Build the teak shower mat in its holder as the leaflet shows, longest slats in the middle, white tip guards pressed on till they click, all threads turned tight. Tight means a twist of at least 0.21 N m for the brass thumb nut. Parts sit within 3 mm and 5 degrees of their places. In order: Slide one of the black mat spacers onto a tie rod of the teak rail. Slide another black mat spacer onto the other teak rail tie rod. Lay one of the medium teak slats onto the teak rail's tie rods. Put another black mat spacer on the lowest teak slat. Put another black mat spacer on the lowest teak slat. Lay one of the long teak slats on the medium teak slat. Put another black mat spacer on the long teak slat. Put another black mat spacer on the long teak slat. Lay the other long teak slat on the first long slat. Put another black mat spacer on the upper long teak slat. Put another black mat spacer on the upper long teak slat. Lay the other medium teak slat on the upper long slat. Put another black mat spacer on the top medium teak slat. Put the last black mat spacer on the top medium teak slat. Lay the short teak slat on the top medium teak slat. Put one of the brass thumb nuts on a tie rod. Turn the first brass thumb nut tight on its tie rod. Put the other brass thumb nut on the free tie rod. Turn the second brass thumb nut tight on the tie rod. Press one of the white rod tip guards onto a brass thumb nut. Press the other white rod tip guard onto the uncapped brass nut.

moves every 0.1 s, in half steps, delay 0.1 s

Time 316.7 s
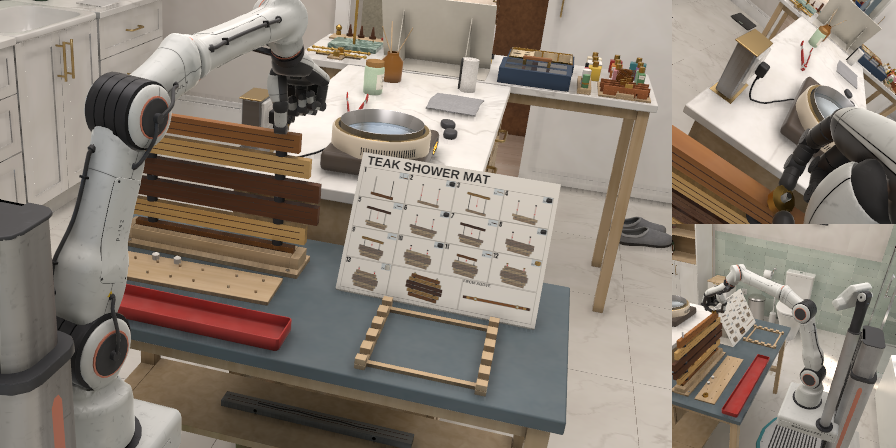C523 R478630669501600500527500596009t522544655i528586655m509564598r486559588l469558579e424588547

Rt502498500i498503500
Rt501495500i499506500
Rt499495500i501505500
Rt494497500i506502500
Rt488502500i511498500
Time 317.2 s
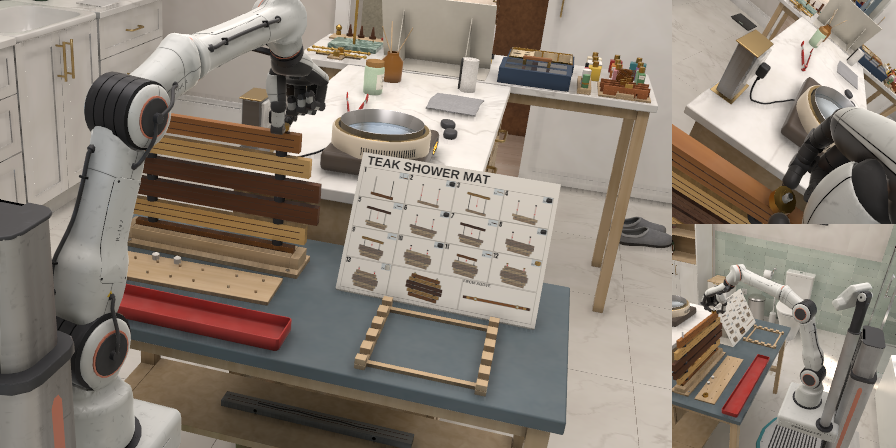C523 R477630669501600500526500596017t524540655i526591656m509564598r486559588l469558579e424588547

Rt486505500i514495500
Rt490507500i510494500
Rt497507499i503493499
Rt503509499i496491498
Rt507510498i494490497
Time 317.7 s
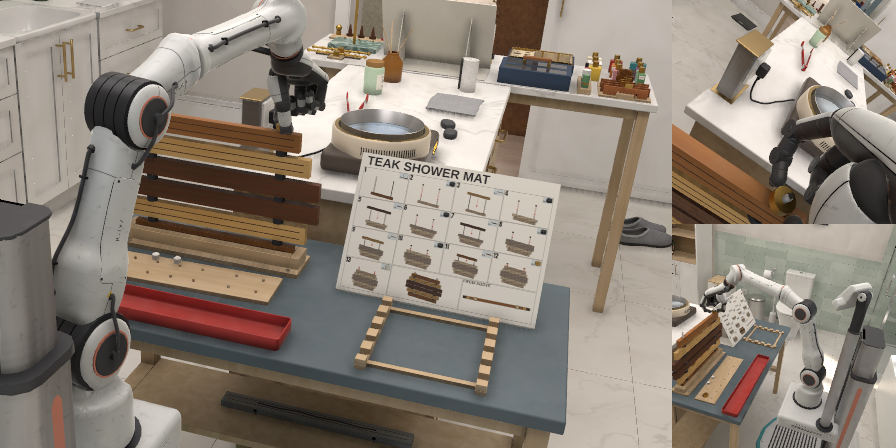C523 R477630669501600500526500596005t509547654i541583655m509564598r486559588l469558579e424588547

Rt507507499
Rt507506498i495494497
Rt508505497
Rt509505497i494494496
Rt510505497i494494496
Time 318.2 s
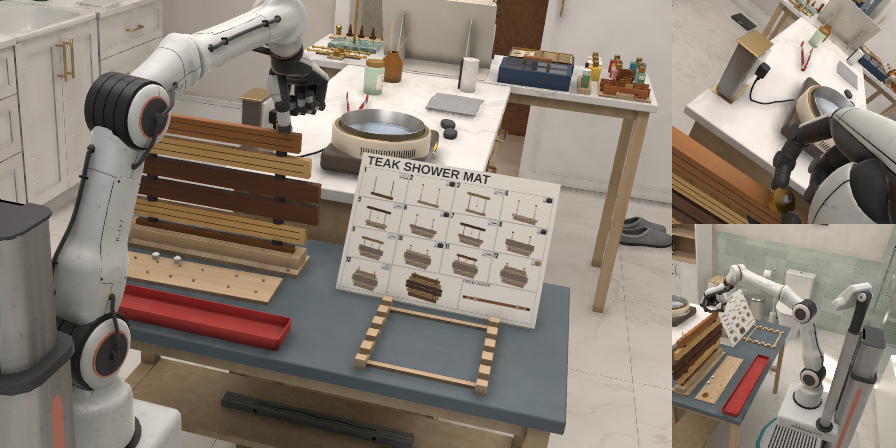C523 R477630669501600500527500596004t512548655i536583656m509564598r486559588l469558579e424588547

Rt511506497i494495496
Rt510507496i494494496
Rt509508496i495494496
Rt508509497
Rt503499500i498502500
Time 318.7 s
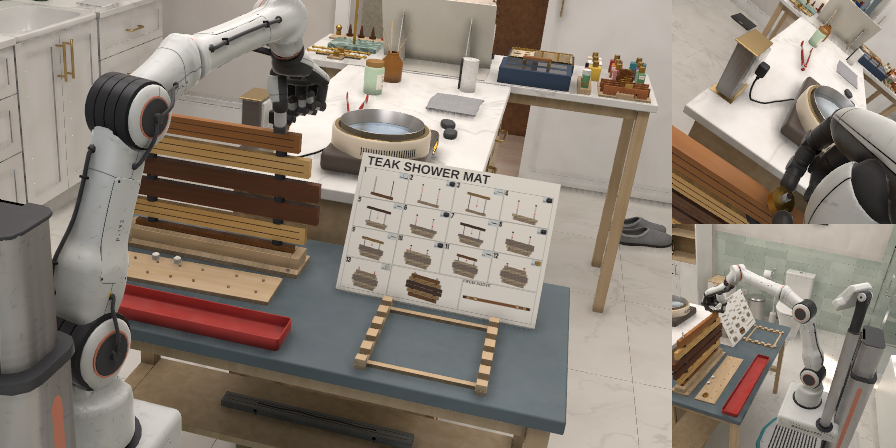C523 R477630669501600500527500596009t522544655i526586655m509564598r486559588l469558579e424588547

Rt501496500i499505500
Rt500495500i500505500
Rt497496500i504503500
Rt491500500i510499500
R500498498t486504500i513496500
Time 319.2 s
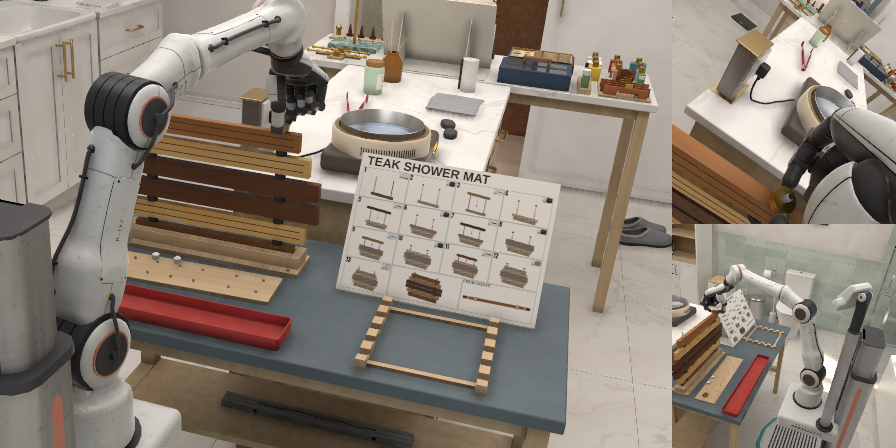C523 R477630669501600500526500596017t522539655i528591656m509564598r486559588l469558579e424588547

Rt487506500i512494500
Rt494507500i506494500
Rt501509499i499492499
Rt506511498i494490497
Rt508508498
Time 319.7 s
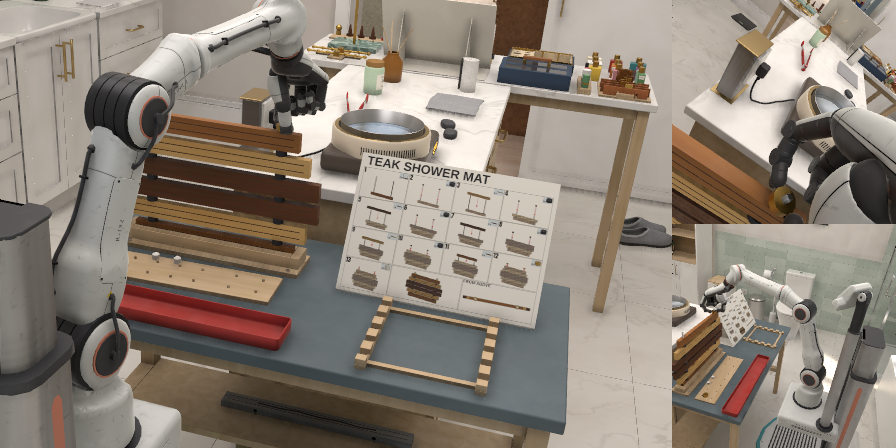C523 R477630669501600500527500596003t509549655i540582656m509564598r486559588l469558579e424588547

Ri495493497
Rt508505498
Rt508505497i494494496
Rt510505497i494494496
Rt510506497i493494496
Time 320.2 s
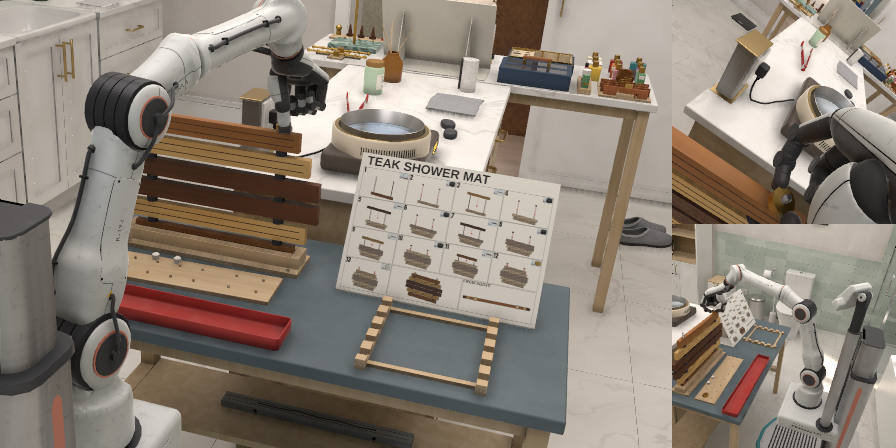C523 R477630669501600500527500596005t513547655i536583656m509564598r486559588l469558579e424588547

Rt511507496i494494496
Rt510507496i495494496
Rt509508496i496493496
Rt504499500i497501500
Rt502497500i498504500
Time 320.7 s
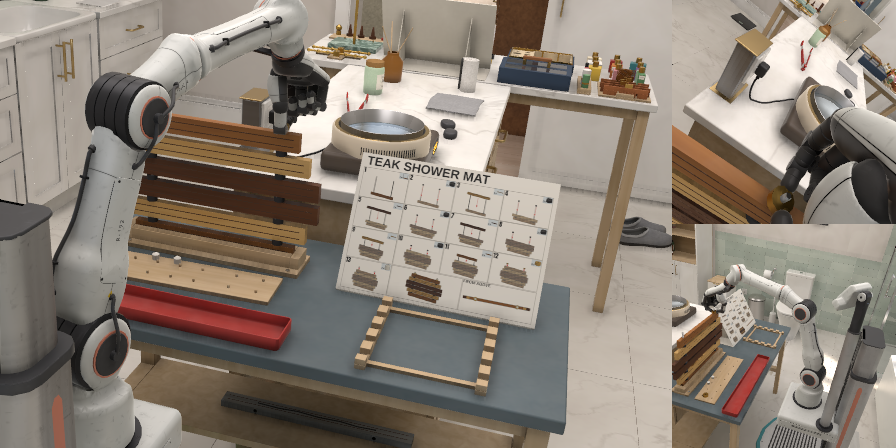C523 R478630669501600500527500596009t523544655i526585655m509564598r486559588l469558579e424588547

Rt501495500i500506500
Rt499496500i502504500
Rt493499500i507501500
Rt487503500i512497500
Rt486506500i513494500
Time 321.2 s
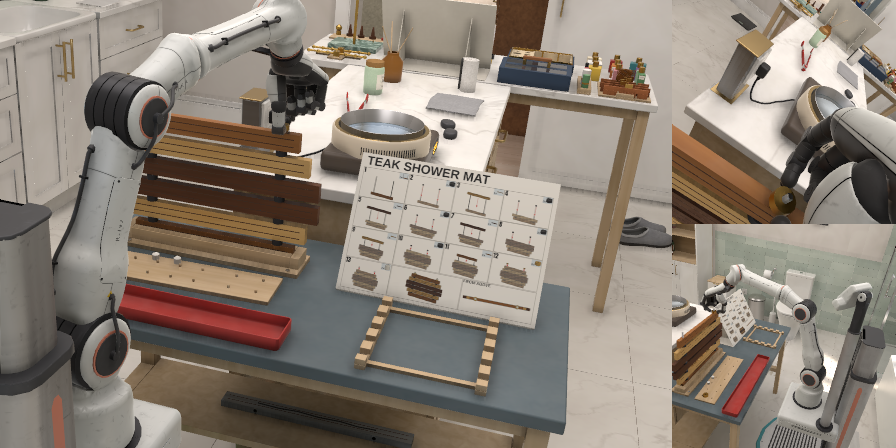C523 R477630669501600500526500596017t519540655i530591656m509564598r486559588l469558579e424588547

Rt491506499i509494499
Rt499507499i502493499
Rt505510498i496491497
Rt507511498i494490497
Rt507507498i495493497
